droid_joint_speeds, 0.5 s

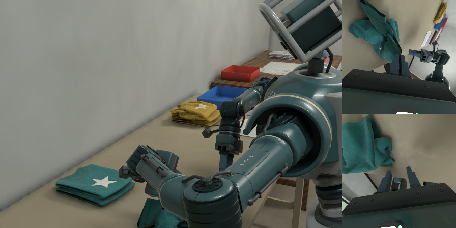R joints 69 50 -87 137 -101 63 86, 270 -57 93, -8 48 -88, -4 -88 -47, 40. L joints 58 82 -70 126 127 -53 24, 332 180 160, -1 -79 -61, 1 -61 79, 4. Torso joints 357. Base. Camera -92 1110 676, 40 -86 -30, -90 -43 0

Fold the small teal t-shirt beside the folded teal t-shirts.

[-0.07, 0.31, 0.07, 0.00, 0.19, -0.24, -0.59, 0.64, 0.09, 0.07, 0.20, -0.05, 0.28, -0.19, -0.42, 0.99, 0.000, 0.000, 0.000, 0.000]
